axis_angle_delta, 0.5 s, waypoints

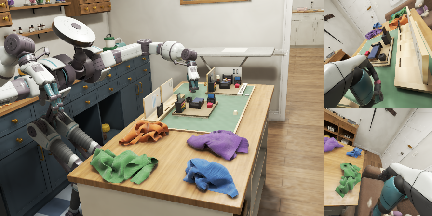R 523 -605 301, 1 0 -100, 93 -36 1, 119, tips 21 -14 152, 30 130 154, 6 130 155. L 704 421 49, -1 0 -100, -64 77 0, 3, tips 25 -41 133, 27 -73 135, 9 -54 81. Base. Camera 1431 -1428 670, -43 83 -34, 90 44 -7

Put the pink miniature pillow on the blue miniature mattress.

right position: 0.0 0.0 -0.1; rotation: 0.95 -0.32 0.03 0.1; thumb: 0.0 0.0 0.0; middle: 0.0 0.0 0.0
left position: 8.3 -9.7 2.4; rotation: -0.01 -0.02 -1.00 24.4; gripper: 0.0; thumb: 0.0 -0.2 -0.1; index: 0.0 0.3 -0.1; middle: 0.0 -0.1 0.0
base: 0.0 0.0 0.0
